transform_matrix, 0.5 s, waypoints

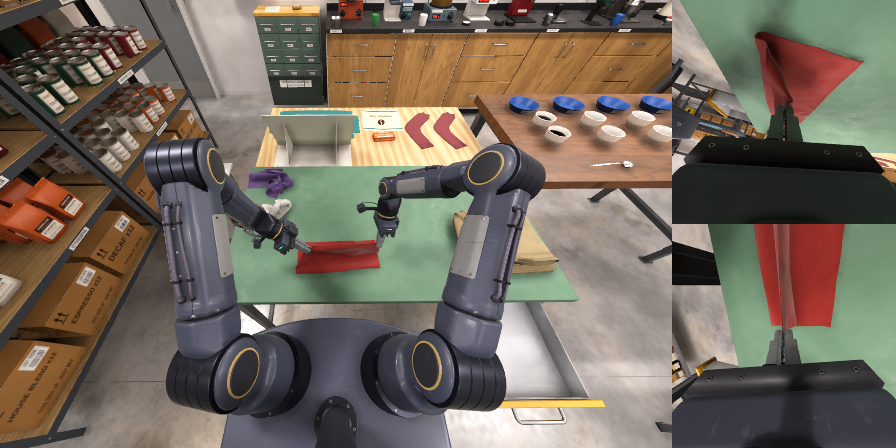R 451 -156 887, -33 8 -94, 94 8 -32, 2. L 429 105 885, -10 -67 -73, 98 8 -20, 2. Base. Head 0 55. Camera 46 0 1591, 57 0 -82, 0 -100 0
right matrix: -0.051 0.944 -0.326 0.451 0.994 0.081 0.079 -0.156 0.101 -0.319 -0.942 0.887; gripper: 0.002
left matrix: -0.192 0.976 -0.101 0.429 0.737 0.076 -0.671 0.105 -0.648 -0.203 -0.734 0.885; gripper: 0.002
base: 0.000 0.000 0.000
head: 0.000 0.960

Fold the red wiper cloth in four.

right matrix: -0.039 0.898 -0.439 0.482 0.994 0.078 0.072 -0.152 0.099 -0.433 -0.896 0.859; gripper: 0.000
left matrix: -0.237 0.959 -0.154 0.459 0.737 0.074 -0.671 0.109 -0.633 -0.273 -0.725 0.858
